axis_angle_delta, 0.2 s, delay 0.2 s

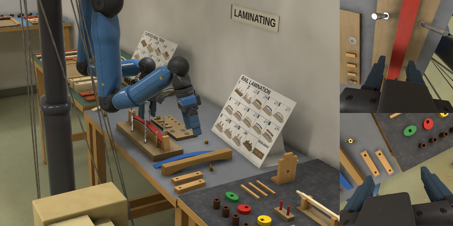R 339 -434 252, 21 -17 -96, -2 -98 17, 94. L 271 48 126, 0 0 -100, -96 -28 0, 44. Base. Camera -126 -1985 935, 22 91 -36, 97 -24 1

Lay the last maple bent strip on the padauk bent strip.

right position: 0.0 0.0 0.0
left position: 0.3 5.6 5.0; rotation: 0.02 -0.02 1.00 10.4; gripper: 4.7
base: 0.0 0.0 0.0
